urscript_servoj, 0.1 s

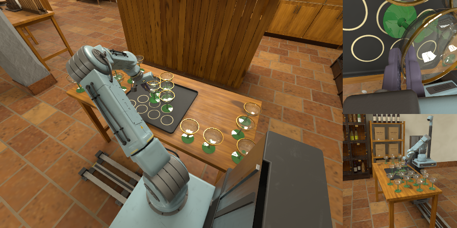R joints 15 53 -45 87 -4 66 -13, 438 -413 130, -34 -20 -92, -80 -46 39, 6. Torso joints 463. Base. Camera -23 117 706, 31 -57 -76, -88 -48 0
servoj([0.2533, 0.9261, -0.7773, 1.5175, -0.0698, 1.1525, -0.2329])
rq_move(232)
set_torso([0.463])
set_base([0.000, 0.000, 0.0000])

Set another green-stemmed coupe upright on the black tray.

servoj([0.2513, 0.9297, -0.7770, 1.5194, -0.0683, 1.1485, -0.2291])
rq_move(254)
